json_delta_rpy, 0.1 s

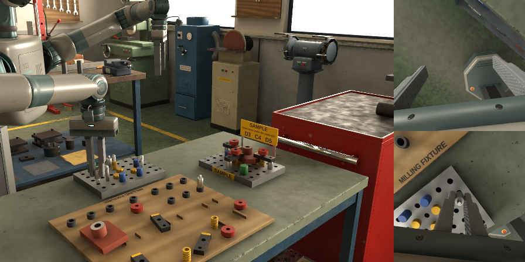R 444 -337 61, 0 0 -100, -100 -1 0, 17. L 556 259 273, 0 0 -100, 0 -100 0, 128. Base. Camera 784 -1407 540, -4 95 -31, 100 5 1

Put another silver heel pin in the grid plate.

{"right": {"position": {"x": -0.2, "y": 0.3, "z": -2.6}, "grip": 0.07}}
